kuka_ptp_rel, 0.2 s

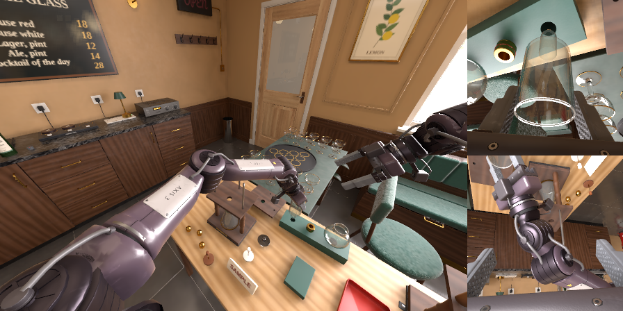R joints 114 19 -117 50 -57 70 43, 636 -60 453, -12 70 -71, -98 -17 0, 110. L joints 87 12 -110 52 -41 7 97, 714 32 179, 39 -32 -87, 64 77 0, 57. Torso joints 776. Base. Head 30 33. Camera 136 44 767, 72 42 -55, 51 -86 0

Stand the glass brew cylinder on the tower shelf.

R: PTP_REL {A1 -0.01, A2 0.03, A3 0.05, A4 0.06, A5 -0.01, A6 -0.07, A7 0.01}
L: PTP_REL {A1 3.58, A2 5.69, A3 2.58, A4 8.77, A5 -3.90, A6 -3.35, A7 3.10}
L: GRIP(47.5)
